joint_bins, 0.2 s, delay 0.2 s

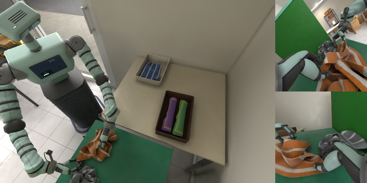R joints 53 29 -20 51 107 -57 13, 672 -145 17, -11 78 -62, 99 13 0, 14, tips 13 26 104, 18 53 105, 3 52 105. L joints 62 12 -10 51 78 -63 -22, 689 22 50, 10 -37 -92, -65 68 -34, 17, tips 13 -24 105, 18 -54 106, 3 -54 106. Torso joints 176. Base. Camera 1020 91 838, -51 33 -79, 61 79 -7

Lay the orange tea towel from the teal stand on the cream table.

127 129 128 131 127 129 130 3 128 130 128 128 125 128 128 126 128 128 128 128 128 128 128 128 4 128 125 128 128 131 128 128 131 128 128 128 128 128
